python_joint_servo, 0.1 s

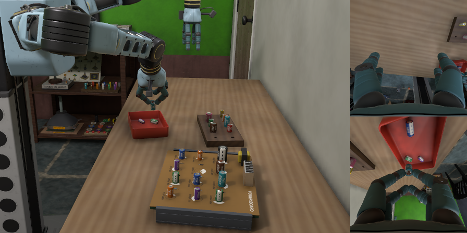R joints 107 66 -118 128 -73 46 57, 391 -111 113, 6 57 -82, -99 11 0, 11, tips 19 -13 130, 19 14 131, -19 5 127, -19 -5 127. L joints 108 34 -96 77 -76 97 -47, 543 178 232, 0 0 -100, 0 -100 0, 112, tips 19 66 131, 19 -66 131, -19 -66 131, -19 66 131. Torso joints 631. Base. Camera 359 -1288 480, 8 93 -35, 100 -8 2
right.servo_j([1.872, 1.160, -2.051, 2.228, -1.274, 0.798, 0.991])
right.gripper.move(0.011)
right.move_thumb(0.019, -0.013, 0.130)
right.move_index(0.019, 0.014, 0.131)
right.move_middle(-0.019, 0.005, 0.127)
right.move_ring(-0.019, -0.005, 0.127)
left.servo_j([1.881, 0.588, -1.678, 1.347, -1.335, 1.692, -0.812])
left.gripper.move(0.112)
left.move_thumb(0.019, 0.066, 0.131)
left.move_index(0.019, -0.066, 0.131)
left.move_middle(-0.019, -0.066, 0.131)
left.move_ring(-0.019, 0.066, 0.131)
torso.move(0.631)
base.move(0.000, 0.000, 0.000)

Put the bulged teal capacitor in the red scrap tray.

right.servo_j([1.857, 1.160, -2.059, 2.228, -1.289, 0.778, 0.988])
right.gripper.move(0.000)
right.move_thumb(0.019, 0.004, 0.123)
right.move_index(0.020, -0.013, 0.116)
right.move_middle(-0.019, -0.010, 0.119)
right.move_ring(-0.019, 0.010, 0.119)
left.servo_j([1.881, 0.589, -1.678, 1.348, -1.335, 1.692, -0.811])
